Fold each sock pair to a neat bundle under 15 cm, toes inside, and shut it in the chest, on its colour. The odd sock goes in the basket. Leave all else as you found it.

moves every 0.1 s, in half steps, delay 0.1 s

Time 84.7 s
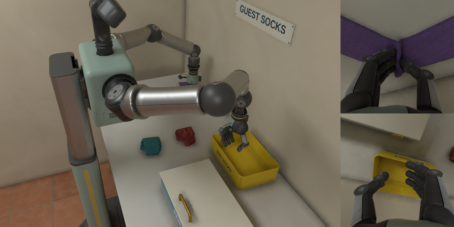C536 R564705475500600500438500578038t500471645i523527647m500527646r477527646e529608414 L533751652499600495524506597005t500515645i523491647m500492647r477493646e471641635

L496500494t500496500i500505500m500505500r500505500
Lt500494500i500505500m500506499
L497500497t500498499i500501499m500503499r500501499
L497486501t500493498i500502499m500505498r500503499
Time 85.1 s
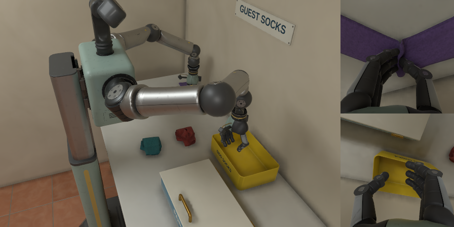C536 R564705475500600500438500578038t500471645i523527647m500527646r477527646e529608414 L532750652499600495524505597001t500513646i523497647m500495648r477499647e471641635

L498468506t500490496i500504498m500508497r500505498
L501450504t500488495
L501438498m500509496
L502428488
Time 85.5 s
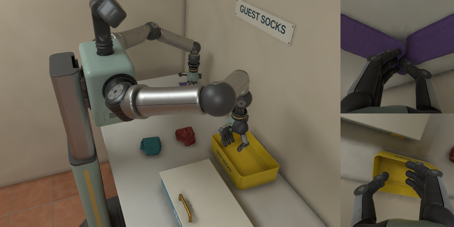C536 R564705475500600500438500578038t500471645i523527647m500527646r477527646e529607414 L533743652499600494524506597000t500512646i523500645m500494648r477502645e469636637

L506420477
L507410468e499446496
L506404464t500490496
L506402460
